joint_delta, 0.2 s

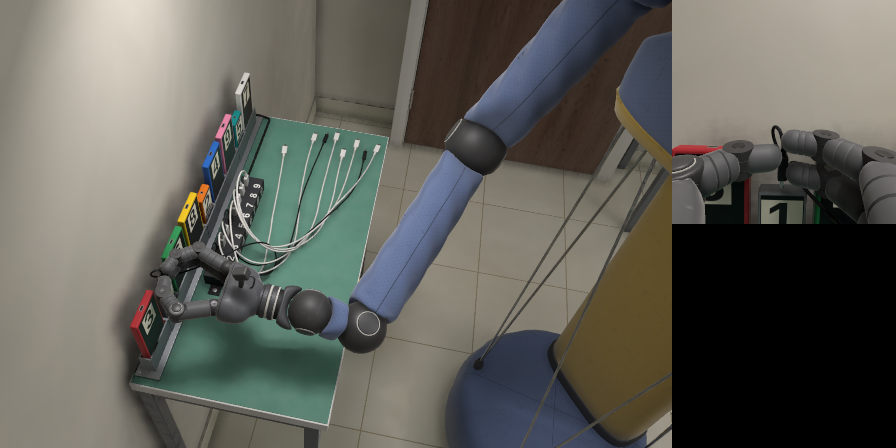R joints 16 14 -40 76 71 -10 107, 888 -324 960, 81 -58 11, -58 -81 -3, 1, tips 0 -14 158, 15 7 160, -15 13 160. Torso joints 929. Base. Camera 896 324 1889, -28 -54 -79, -91 41 4

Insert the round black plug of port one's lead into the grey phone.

R499500501498500501501499t500505497i500496497m500495498 B500500500
